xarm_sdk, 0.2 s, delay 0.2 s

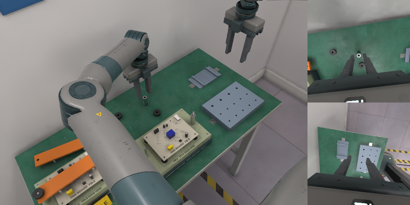R 562 -336 202, 0 0 -100, -100 -7 0, 60. L 712 4 77, 0 0 -100, 6 -100 0, 35. Base. Camera 106 295 819, 56 -31 -77, -56 -83 -7
right.set_servo_cartesian([561.7, -335.8, 202.2, 179.9, 0.1, -85.9])
right.set_gripper_position(398)
left.set_servo_cartesian([711.9, 3.8, 77.1, -179.9, -0.2, 3.6])
left.set_gripper_position(236)
base.move(0.0, 0.0, 0.0)

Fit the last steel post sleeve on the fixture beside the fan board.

right.set_servo_cartesian([561.7, -335.9, 202.2, 179.9, 0.2, -85.9])
left.set_servo_cartesian([711.9, 3.6, 50.6, -179.9, -0.2, 3.6])
base.move(0.0, -0.1, 0.0)
